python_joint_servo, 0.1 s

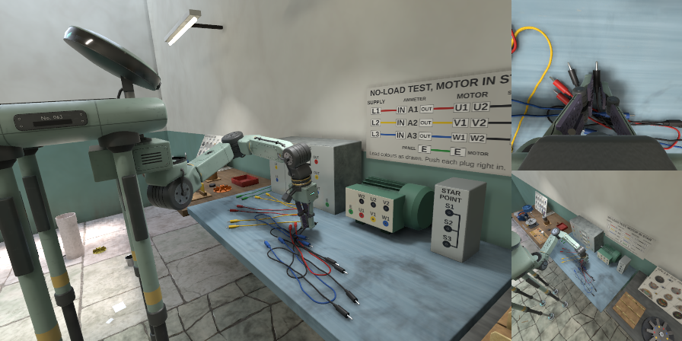R joints -29 106 85 118 -97 -87 -93, 622 -221 39, 16 1 -99, 5 -100 0, 11. Torso joints 594. Base. Camera 50 -878 437, 49 84 -23, 85 -51 -8
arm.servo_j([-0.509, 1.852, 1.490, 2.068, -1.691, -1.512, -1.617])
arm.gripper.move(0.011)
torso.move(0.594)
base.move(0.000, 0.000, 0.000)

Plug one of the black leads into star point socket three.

arm.servo_j([-0.465, 1.897, 1.448, 2.001, -1.752, -1.544, -1.596])
arm.gripper.move(0.000)
base.move(0.000, 0.000, 0.001)
